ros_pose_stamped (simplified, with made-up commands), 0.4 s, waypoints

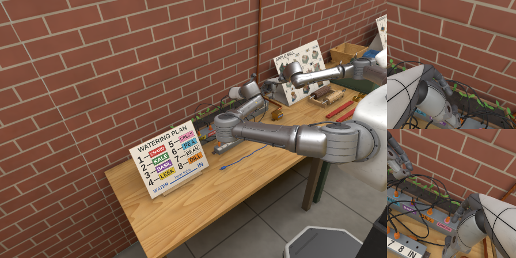R 727 -170 202, 5 25 -97, 100 0 5, 18, tips 16 27 122, 17 75 123, 7 47 81, -11 43 72. L 793 -9 257, 35 -64 -69, -85 -53 6, 11, tips 17 -31 122, 18 -71 124, 7 -47 80, -11 -44 71. Base. Camera -166 865 1003, 70 -39 -60, -56 -82 -12
right_pose: {position: {x: 0.7269, y: -0.1696, z: 0.2023}, orientation: {x: -0.700, y: -0.702, z: -0.108, w: 0.072}}
right_gripper: {position: 0.0181}
right_thumb: {thumb_x: 0.0158, thumb_y: 0.0268, thumb_z: 0.1224}
right_index: {index_x: 0.0174, index_y: 0.0753, index_z: 0.1231}
right_middle: {middle_x: 0.0066, middle_y: 0.0468, middle_z: 0.0807}
right_ring: {ring_x: -0.0107, ring_y: 0.0433, ring_z: 0.0717}
left_pose: {position: {x: 0.7926, y: -0.0092, z: 0.2568}, orientation: {x: 0.808, y: -0.436, z: 0.333, w: 0.216}}
left_gripper: {position: 0.0111}
left_thumb: {thumb_x: 0.0165, thumb_y: -0.0313, thumb_z: 0.1220}
left_index: {index_x: 0.0182, index_y: -0.0706, index_z: 0.1235}
left_middle: {middle_x: 0.0066, middle_y: -0.0466, middle_z: 0.0801}
left_ring: {ring_x: -0.0107, ring_y: -0.0436, ring_z: 0.0712}
base: {forward: 0.0000, left: 0.0000, turn_left: 0.000}

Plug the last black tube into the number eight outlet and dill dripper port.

right_pose: {position: {x: 0.7671, y: -0.1850, z: 0.0436}, orientation: {x: -0.603, y: -0.798, z: 0.001, w: 0.000}}
right_gripper: {position: 0.0182}
right_thumb: {thumb_x: 0.0157, thumb_y: 0.0272, thumb_z: 0.1224}
right_index: {index_x: 0.0172, index_y: 0.0746, index_z: 0.1235}
right_middle: {middle_x: 0.0066, middle_y: 0.0469, middle_z: 0.0810}
right_ring: {ring_x: -0.0107, ring_y: 0.0432, ring_z: 0.0718}
left_pose: {position: {x: 0.7925, y: -0.0089, z: 0.2568}, orientation: {x: 0.808, y: -0.436, z: 0.333, w: 0.216}}
left_gripper: {position: 0.0108}
left_thumb: {thumb_x: 0.0164, thumb_y: -0.0316, thumb_z: 0.1220}
left_index: {index_x: 0.0181, index_y: -0.0702, index_z: 0.1235}
left_middle: {middle_x: 0.0065, middle_y: -0.0466, middle_z: 0.0799}
left_ring: {ring_x: -0.0106, ring_y: -0.0439, ring_z: 0.0720}
